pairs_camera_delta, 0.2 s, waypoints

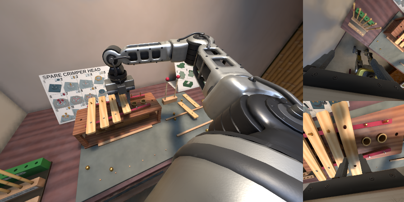R -130 6 482, 0 77 64, 92 -25 30, 33. L -440 90 -6, 0 76 65, 70 -46 55, 110. Base. Head -46 40. Camera 519, 0 -76 -64

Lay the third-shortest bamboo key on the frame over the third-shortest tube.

R: position x=+1 y=+3 z=+3 grip=-31 | base forward=+0 left=+0 turn_left=+0.0 | head pan=+0.1 tilt=+0.0
